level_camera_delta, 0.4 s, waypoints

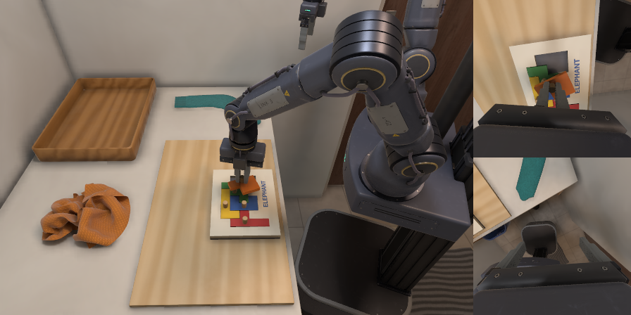R 231 440 1016, 0 100 0, 37 0 93, 110. L 17 646 581, 0 100 -1, 98 0 -21, 12. Base. Camera 735, 0 70 72, 100 0 0

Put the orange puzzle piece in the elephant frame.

R500500500500500500500 L504518549500539500489 B500500500
